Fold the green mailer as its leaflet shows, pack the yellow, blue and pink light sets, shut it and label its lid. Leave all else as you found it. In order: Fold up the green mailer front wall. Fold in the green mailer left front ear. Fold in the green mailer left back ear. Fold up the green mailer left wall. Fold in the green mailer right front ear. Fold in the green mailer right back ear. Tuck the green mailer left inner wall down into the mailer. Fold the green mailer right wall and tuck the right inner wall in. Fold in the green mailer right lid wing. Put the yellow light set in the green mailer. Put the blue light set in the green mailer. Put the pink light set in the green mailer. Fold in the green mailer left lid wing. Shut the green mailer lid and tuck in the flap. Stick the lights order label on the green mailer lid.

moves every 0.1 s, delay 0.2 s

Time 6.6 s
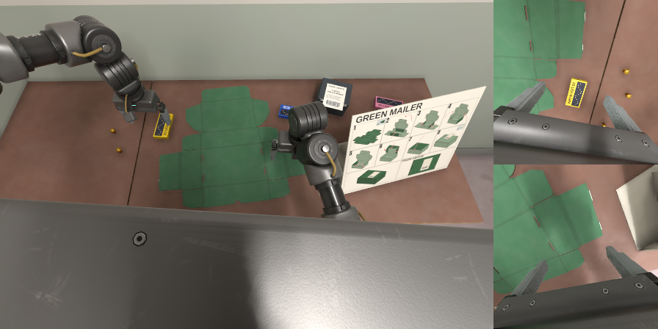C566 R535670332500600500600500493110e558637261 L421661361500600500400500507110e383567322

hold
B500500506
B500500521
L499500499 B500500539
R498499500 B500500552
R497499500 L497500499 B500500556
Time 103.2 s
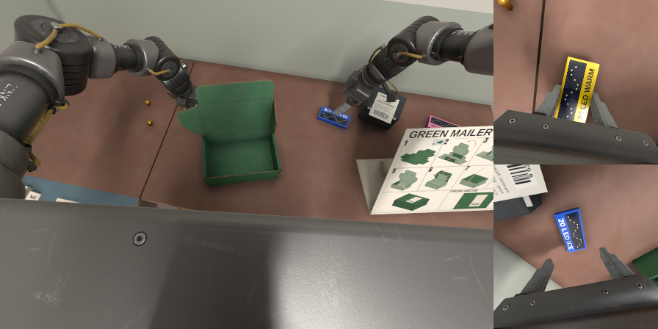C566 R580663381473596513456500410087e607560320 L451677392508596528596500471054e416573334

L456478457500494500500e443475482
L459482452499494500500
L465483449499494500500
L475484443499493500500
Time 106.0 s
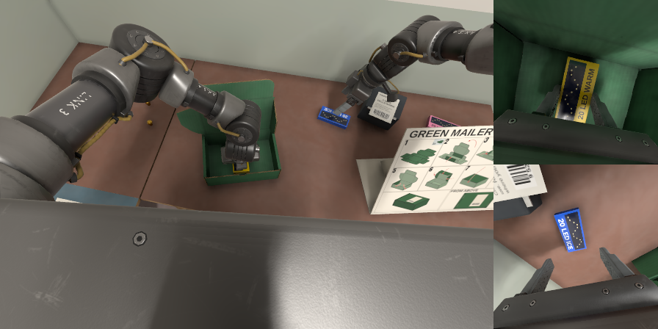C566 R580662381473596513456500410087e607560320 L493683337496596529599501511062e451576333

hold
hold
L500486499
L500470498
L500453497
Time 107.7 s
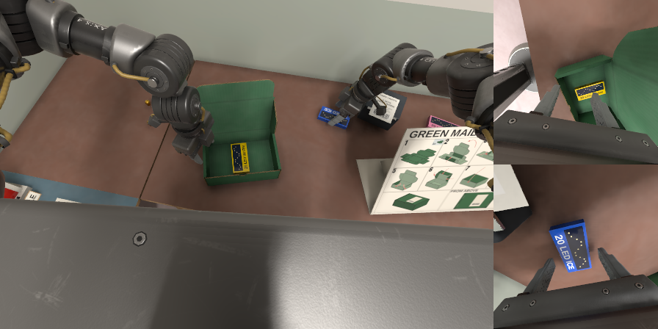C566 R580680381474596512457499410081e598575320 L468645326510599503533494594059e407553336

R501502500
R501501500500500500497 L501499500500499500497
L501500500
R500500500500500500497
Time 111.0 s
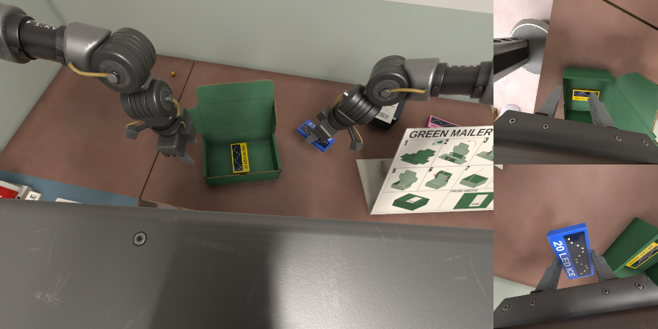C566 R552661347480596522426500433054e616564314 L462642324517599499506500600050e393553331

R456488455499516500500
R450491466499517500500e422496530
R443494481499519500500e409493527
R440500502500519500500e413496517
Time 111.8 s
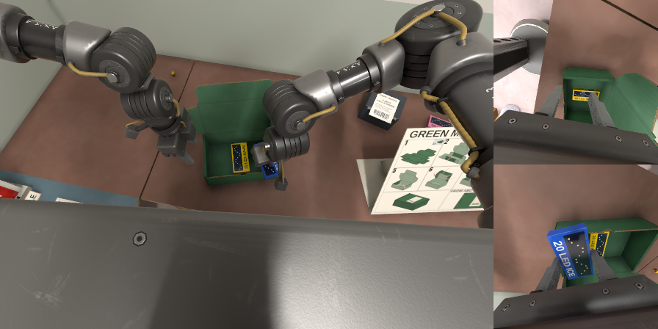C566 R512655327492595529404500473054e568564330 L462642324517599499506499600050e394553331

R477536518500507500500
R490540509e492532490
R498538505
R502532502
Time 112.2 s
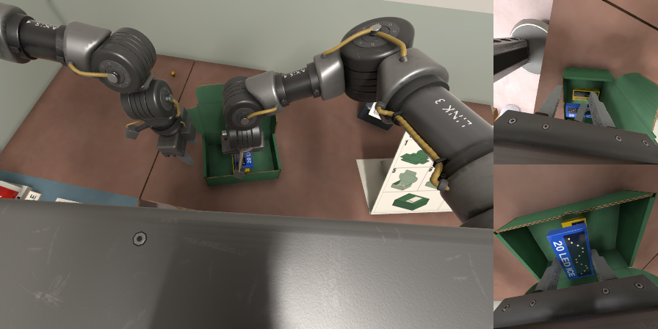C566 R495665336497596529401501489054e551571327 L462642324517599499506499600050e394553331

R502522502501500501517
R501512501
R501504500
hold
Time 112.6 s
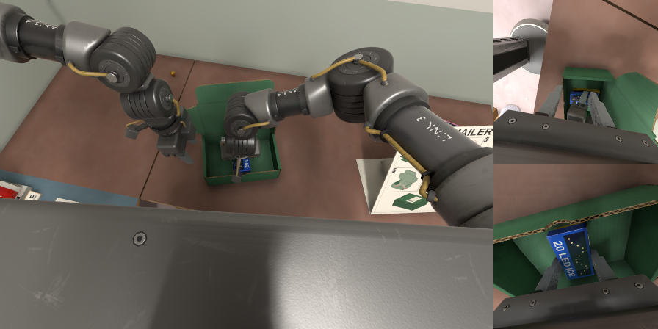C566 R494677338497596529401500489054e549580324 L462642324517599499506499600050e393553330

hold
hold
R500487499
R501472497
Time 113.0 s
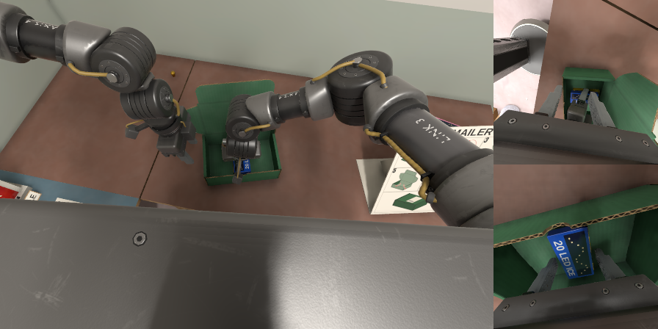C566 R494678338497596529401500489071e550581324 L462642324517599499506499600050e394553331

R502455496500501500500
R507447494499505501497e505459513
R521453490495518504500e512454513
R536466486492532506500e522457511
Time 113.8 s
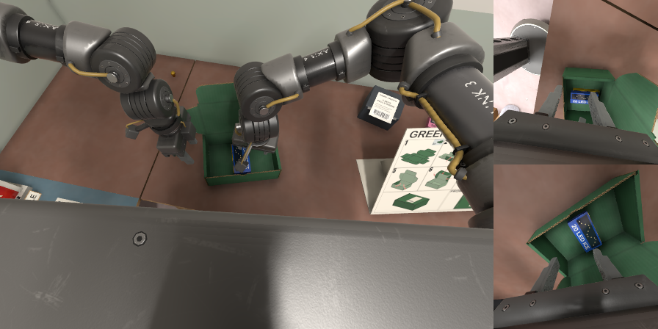C566 R506653332498597522404492526065e560559331 L462642324517599499506500600050e394553331

R546488483489543509500
R546488484489543509496
R545487485490543509500
R544487485490542509496e566495475
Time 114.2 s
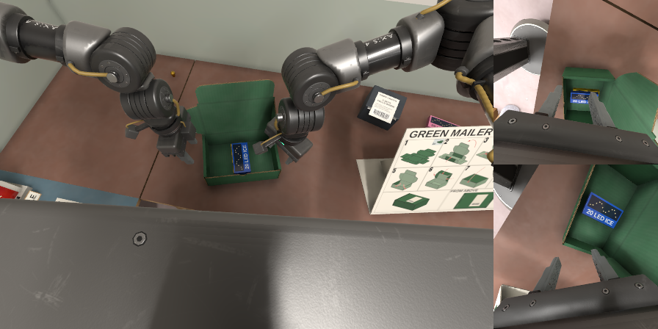C566 R525648325495599510438489578058e583554329 L462642324517599499506500600050e394553330

R539489487491537508500
R530491490493529506500
R517495494496517504500
R506498497
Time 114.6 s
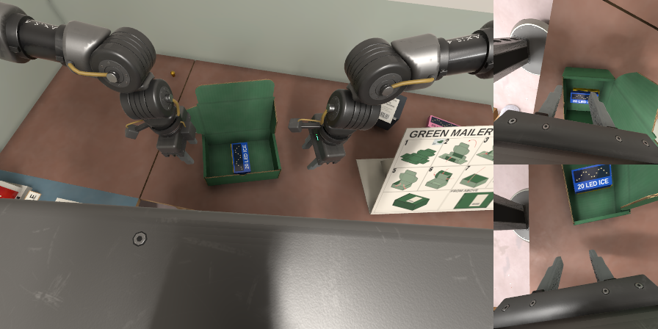C566 R543643320485599502491496600050e609553320 L462642324517599499506500600050e393553330

hold
hold
hold
B499500498
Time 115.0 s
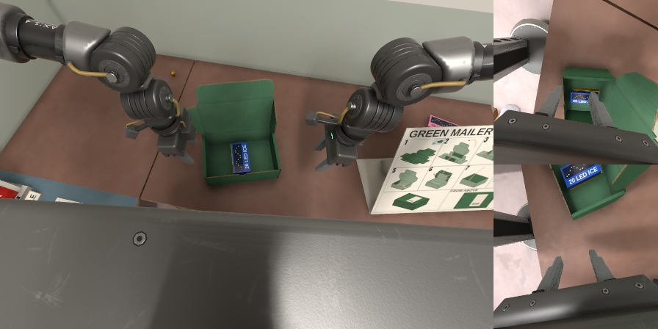C566 R547641318482598501507500600050e617553316 L462642324517599499506499600050e394553331

B497500491
B495500481
B492500470
B489500461
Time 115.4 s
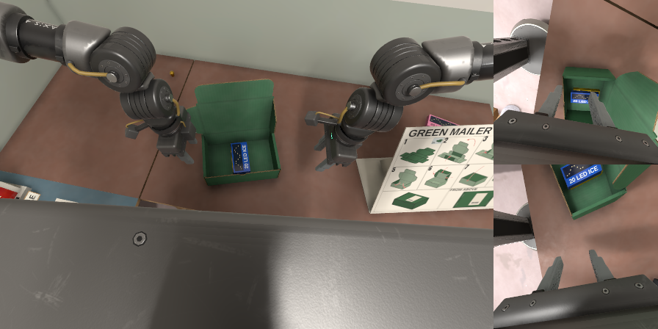C566 R547642318482598501506500600050e617553315 L462642324517599499506500600050e394553330

R502500499500500500500 L502499499 B486501453
B484501444
B481501437
B480501433
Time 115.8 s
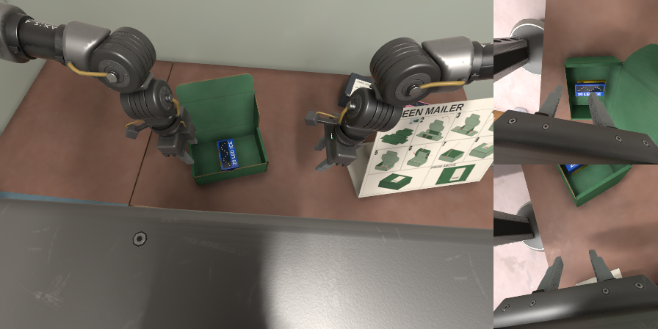C566 R547642318482598501506500600050e617553315 L462642324517599499506500600050e394553330

R500499499 L500500500 B479501427
L501500499500501500500 B478502424
L501500500 B476502420
B476502419
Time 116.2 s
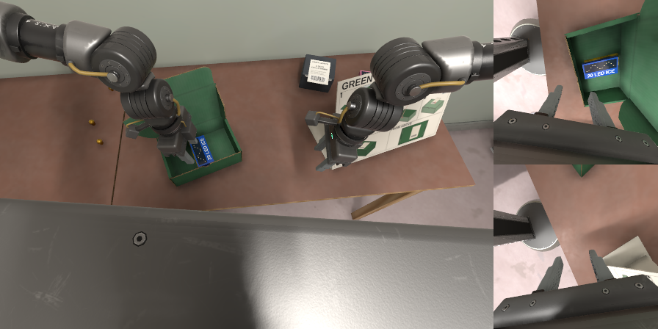C566 R547642318482598501506500600050e617553316 L462642324517599499506500600050e394553331

B477502420
B477502422
B477502424
B479502428
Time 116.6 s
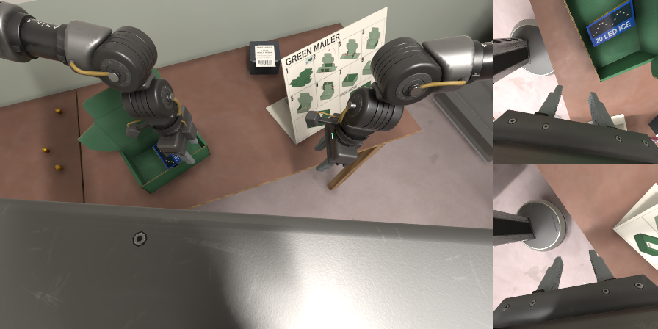C566 R547641318482598501506500600050e616553316 L462642324517599499507500600050e394553331

R500500499 L499500499 B481501435
B482501439
R499500500 B484501446
B487501453
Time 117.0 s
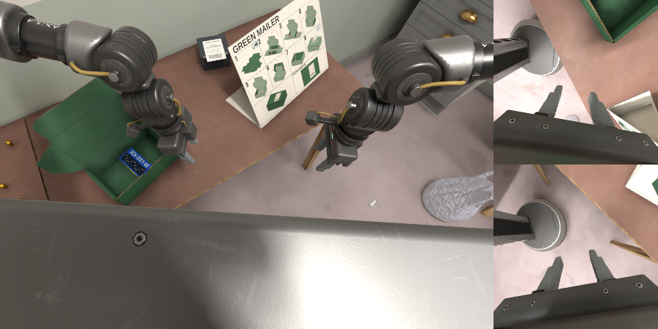C566 R547641318482598501506500600050e616553316 L462642324517599499507500600050e394553331

L499500500 B489501463
R499500501 B492501472
B495501482
R498500501 L498500500500499500500 B498500491
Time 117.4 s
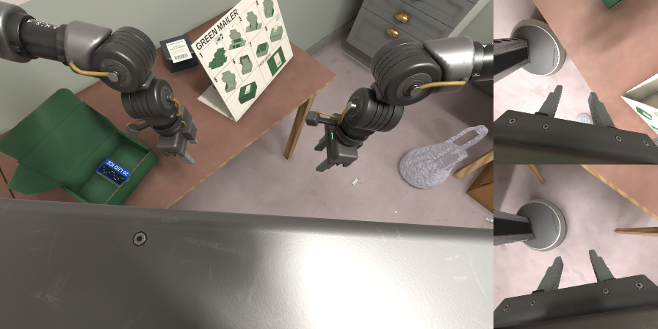C566 R547641318482598501506500600050e616553316 L462642324517599499507500600050e394553331

B503500494
B513500487
B524500476
B535499464
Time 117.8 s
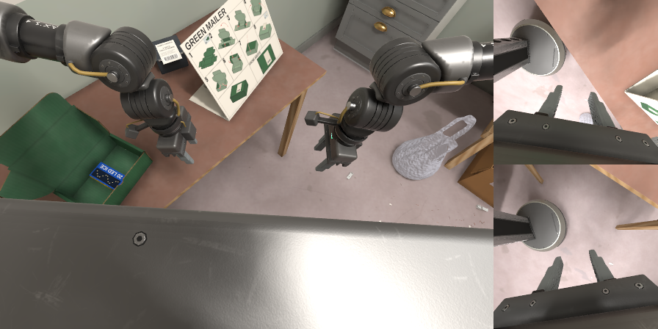C566 R547641318482598501506500600050e616553316 L462642324517599499506499600050e394553331

R503502504 L503502505 B544498454
B552498448
B558497445
B562497439
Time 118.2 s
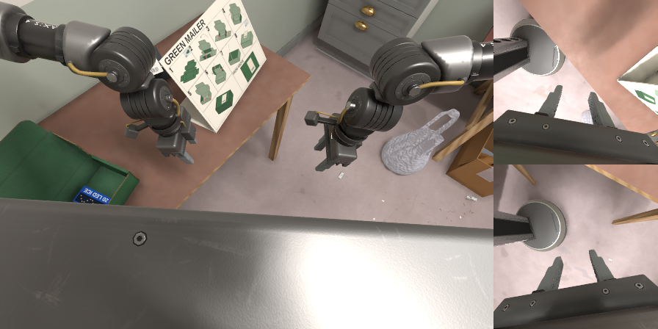C566 R547641318483598501506500600050e617553316 L462642324517599500506499600050e394553331

B565496436
B567496435
R502501501 L502500501 B565496437
B563496440
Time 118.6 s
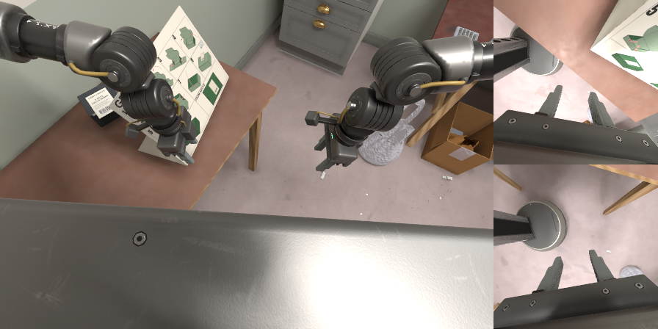C566 R548641318483598501506500600050e617553316 L463642324517599500506499600050e395553331

B558496444
B552497451
B544498460
B536498468
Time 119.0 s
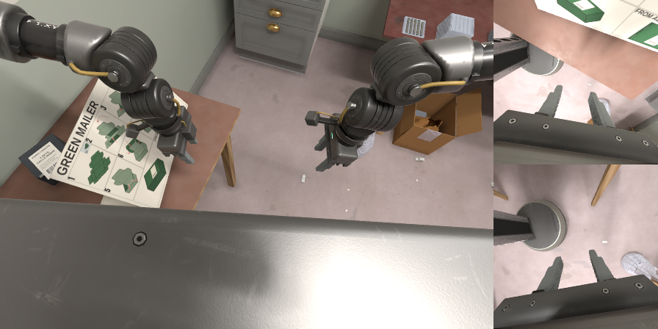C566 R547642318482598501506500600050e617553315 L462642324517599499506500600050e394553330

B526498476
R499499498 B515499487
L499499496
hold
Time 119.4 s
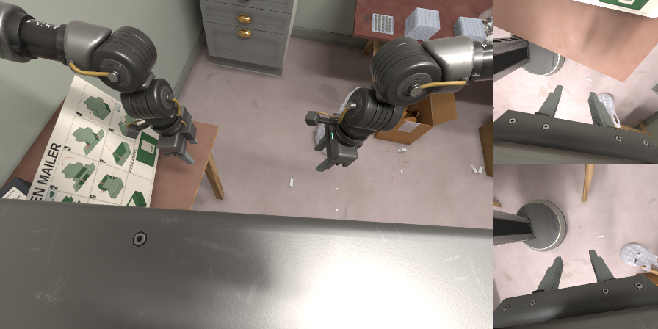C566 R547642317482598501506500600050e617553314 L462642323517599499506500600050e394553329

L498499497
R499500500
hold
hold
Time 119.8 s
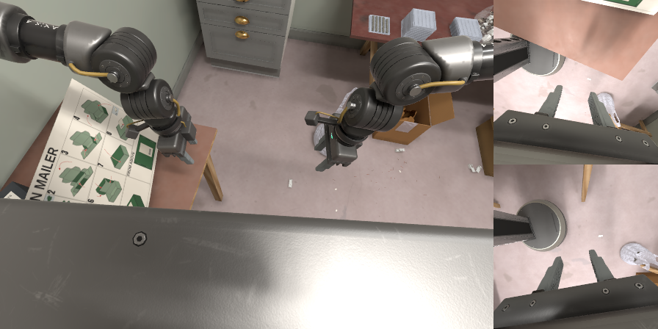C566 R547641318482598501506500600050e617553316 L462642324517599499506499600050e394553331

hold
hold
L487491503502508503500 B500500500
L473481509504516505504
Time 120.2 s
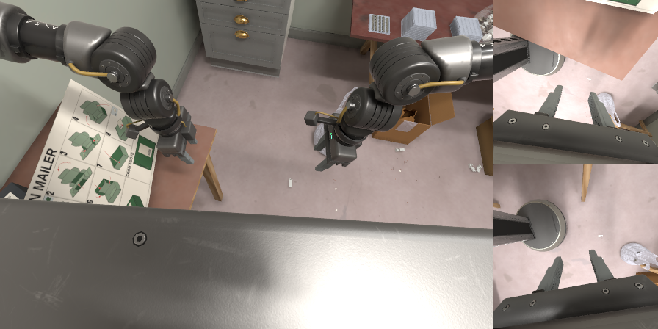C566 R547642318482598501506500600050e616553315 L462642324517599499506500600050e393553330

L460472515507524508500
L452467517508529510507e477460486
L448463519509531511500e480449483
L447462519509532512500e475450478
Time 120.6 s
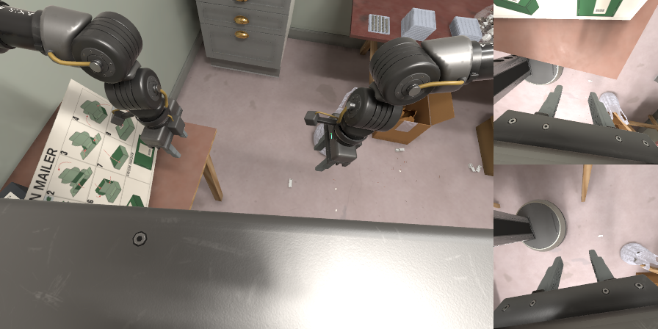C566 R547642318482598501506500600050e616553316 L453636327511599502526495597050e388546328

L448462519509532512500e473458473
L449463519508532512505e471466469
L448463520508532511500e467473463
L446465519508532511500e462484457
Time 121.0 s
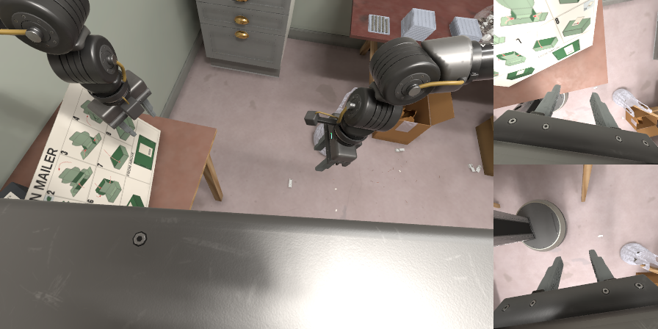C566 R547641318482598501506500600050e616553316 L432621335498599513566491575057e378527319

L443471514507529510500e457498451
L440476511506527508505e457509446
L438484506503524506500
L436491502501521505504
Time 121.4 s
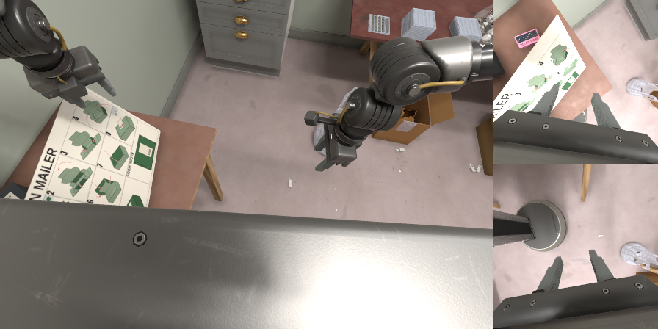C566 R547642318482598501506500600050e616553316 L410606342493596526592497539062e363521302

L436496499500519505500
L436498498500518504503
L437501498499518504500
L437506498499517504503
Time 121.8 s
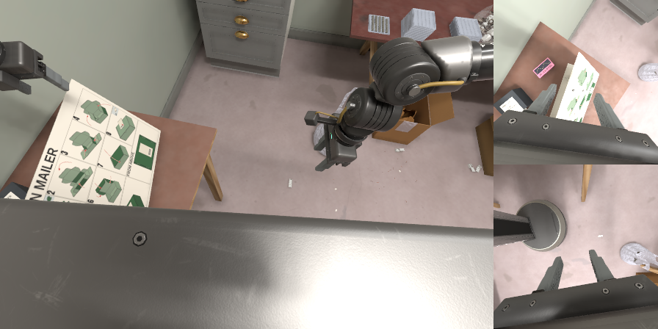C566 R547642318482598501506500600050e617553316 L384602344495595530600503509071e348530279

L443518500499517503500
L452534502499516501503
L466549504500515500500
L478558505500512499503
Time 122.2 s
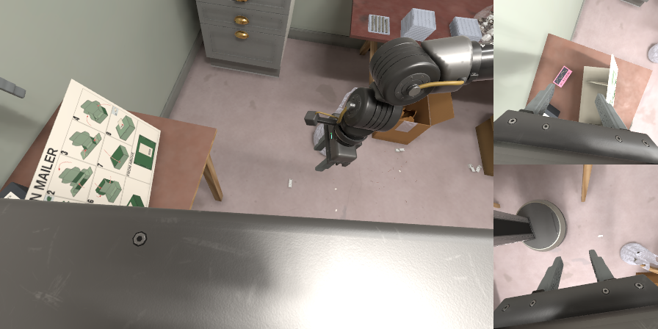C566 R547642318482598501506500600050e616553316 L359605343499595530599506485077e342540266

L487562506500510499500
L491561507500509499500
L493556506500509499500
L494551505500508498504e507513523
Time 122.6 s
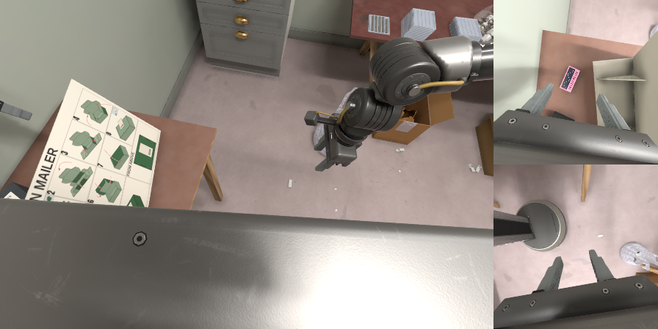C566 R547642318482598501506500600050e617553316 L348627345505596528595504468083e342544266

L495548505500507498500e507517524
L496546505500507498500
L497542505500506499500
L497536504500505499500
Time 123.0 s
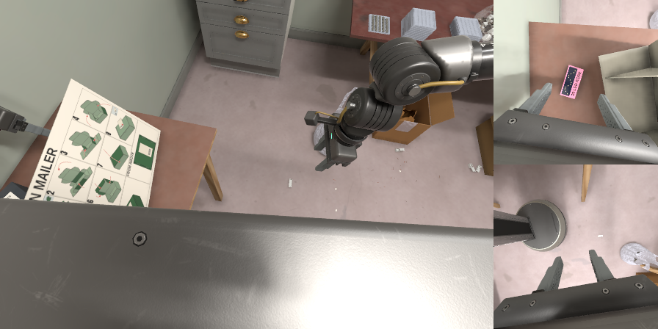C566 R547641318482598501506500600050e616553316 L345648346511596527591502458087e344549275

L499522502
hold
hold
hold
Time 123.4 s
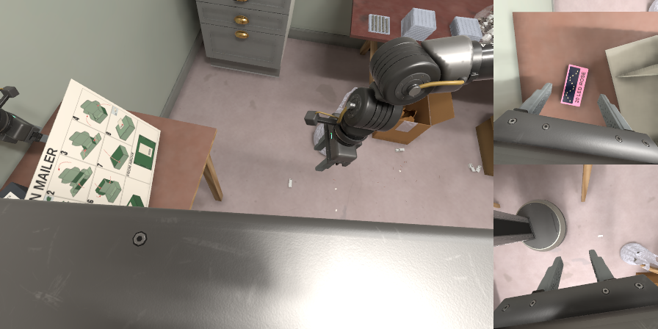C566 R547641318482598501506500600050e616553316 L343662348514596525587500452087e348555283

hold
hold
hold
hold
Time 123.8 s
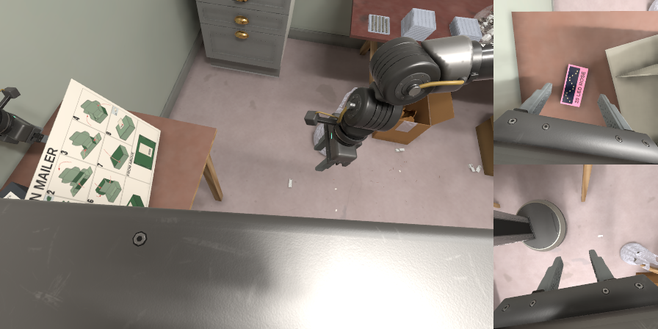C566 R547641318482598501506500600050e616553316 L343662348514596526588500452087e348555283

hold
L500512501
L500525501500501500497
L500535501
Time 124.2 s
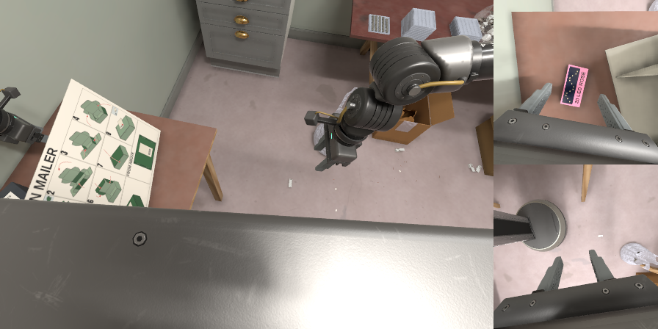C566 R547641318482598501506500600050e616553316 L343662348514596526588500452087e348555283

L500537501500500500500
L500533500500499500497
L500527499
L500519500501500500497
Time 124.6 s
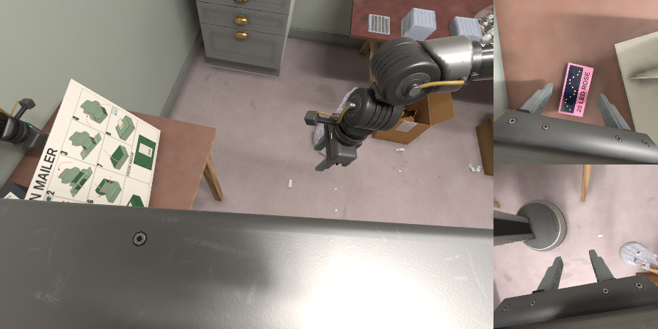C566 R547641318482598501506500600050e617553316 L343676348515596525587500451081e352563288

L500512500
L500505500500500501497
L500501500500500501500
L500500500500500500497
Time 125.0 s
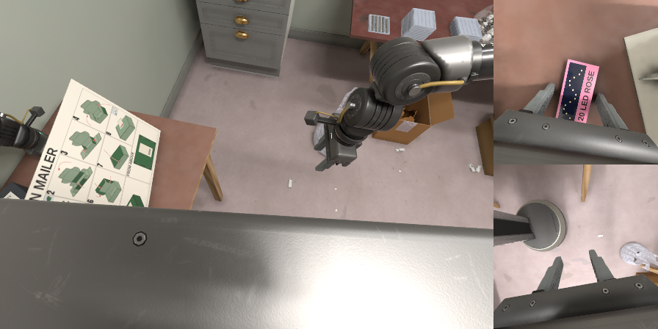C566 R547641318482598501506500600050e616553316 L343683348515595526587500451075e355570291

hold
L500500500500500500497
hold
L501499500500500500497
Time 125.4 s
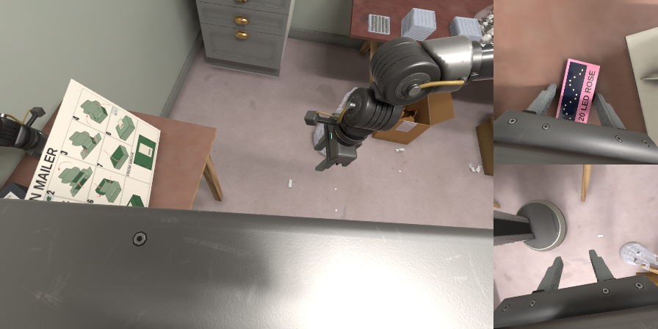C566 R547641318482598501506500600050e616553316 L343683348514596526587500451069e355570291

hold
L500499499500500500497
hold
L499500500500500500497
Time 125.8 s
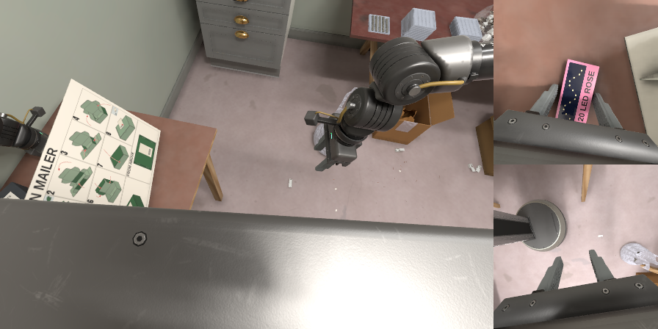C566 R547641318482598501506500600050e616553316 L343683348514596526587500451063e355570291

hold
L500500500500500500497
hold
L500500500500500500497
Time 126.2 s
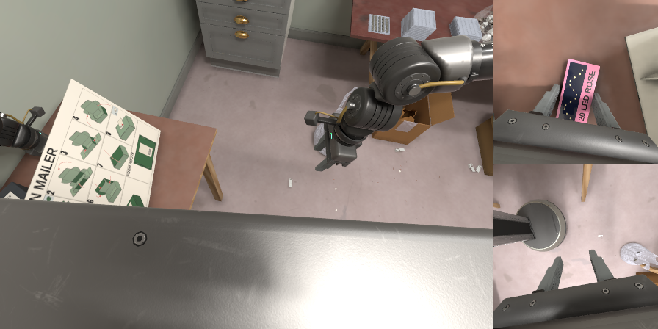C566 R547641318482598501506500600050e616553316 L343683348514596526587500451057e355570291

hold
L501500500500500500497
hold
hold
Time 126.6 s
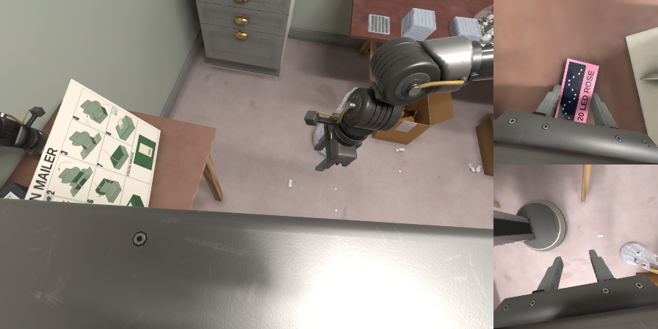C566 R547641318482598501506500600050e616553316 L343683348514596526587500451055e355570291

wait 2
L500486500
L500470499
L501452498500499500500
L503442497500498500500
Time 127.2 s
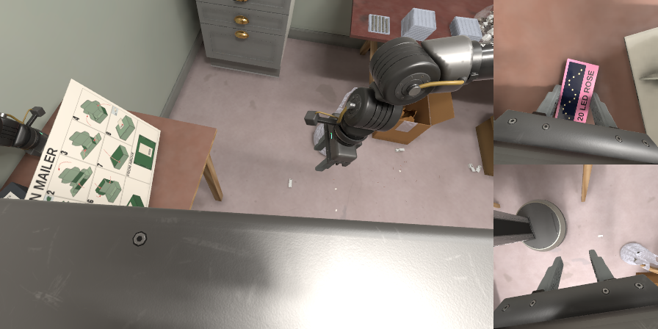C566 R547641318482598501506500600050e616553316 L343682348514596526587500451054e355568291

L505435496499497500500
L507434495498497500500
L508434495498497500500
L507435495498497501500
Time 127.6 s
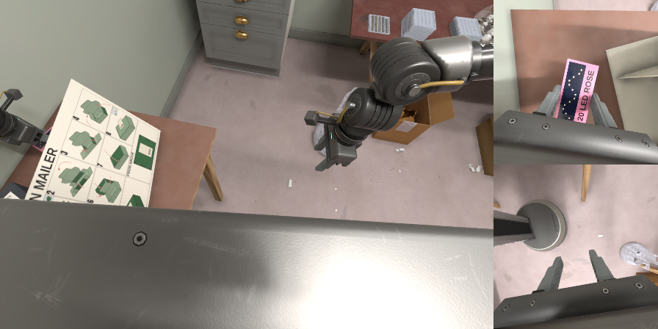C566 R547641318482598501506500600050e616553316 L344660347513596526589500454054e347554281

L507435494498496501500
L507434494499496500500
L511435494499496500500
L516438494499496500500
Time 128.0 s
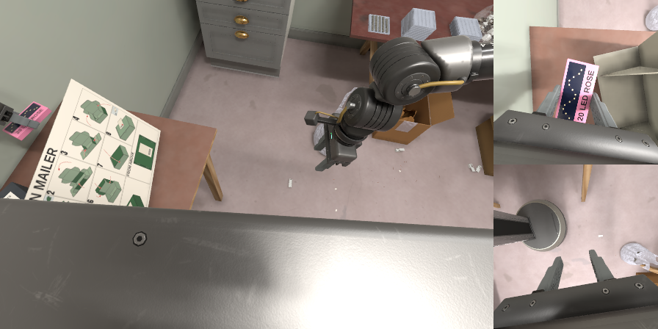C566 R547641318482598501506500600050e616553316 L347633345511596525591501458054e343546270

L531447495499495501500
L545459496500494501500
L557476497502494501500e503490507
L562490498503494501500e505490514
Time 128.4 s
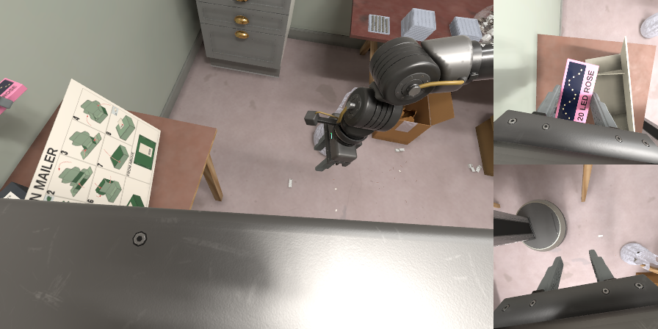C566 R547641318483598501506500600050e617553316 L354609343509596525593501463054e342543266

L566498498503495501500e507488522
L566502498503495501500e511485531
L567503498503495501500e516479540
L568505497502494500500e523470548
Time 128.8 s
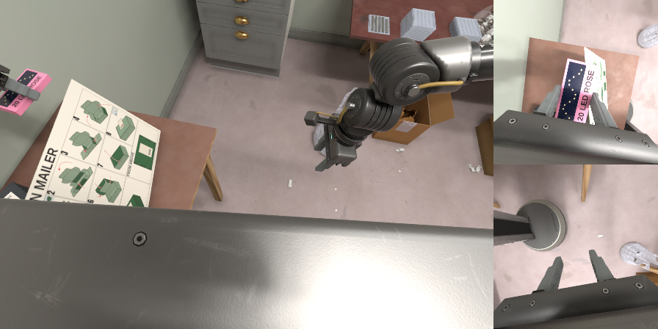C566 R547642318482598501506500600050e616553316 L378603342504596529596505471054e343539271

L566509493501494500500e530469554
L562515490499495500500e538477559
L560524486497496499500e546485562
L557530485496496498500e551495561
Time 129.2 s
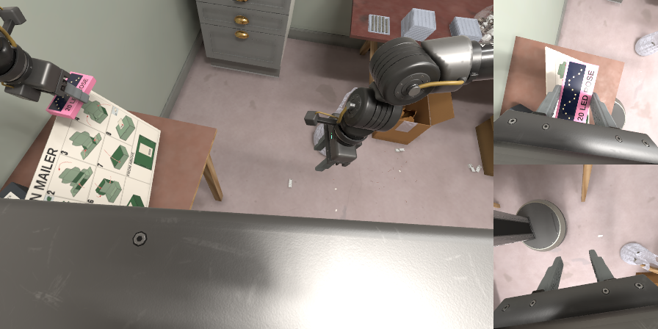C566 R547642318483598501506500600050e616553316 L404605340500594533598507480054e352528289

L554535482495496498500
L553537481494496498500
L552537480494496498500
L552537480494496498500
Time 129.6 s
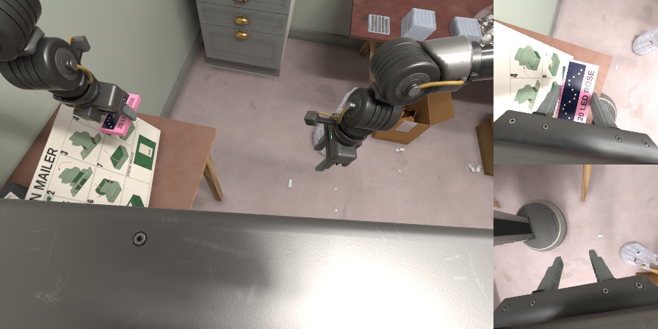C566 R547642318483598501506500600050e616553316 L427617334499596528599505485054e373525314

L551537480494496498500
L549535481494496498500e563529528
L542530484495497499500e553524519
L532523488496498499500
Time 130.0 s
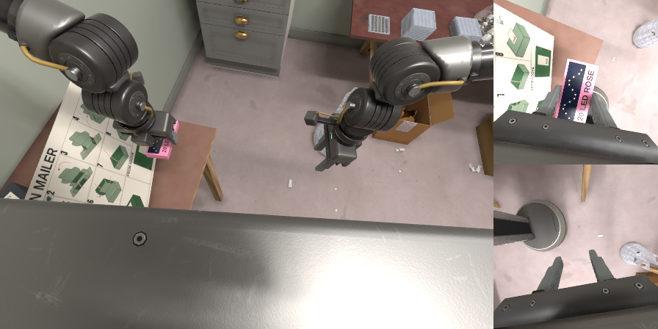C566 R547642318482598501506500600050e616553316 L448632326500598520600502490054e399536333

L518513493
hold
L500500499
hold
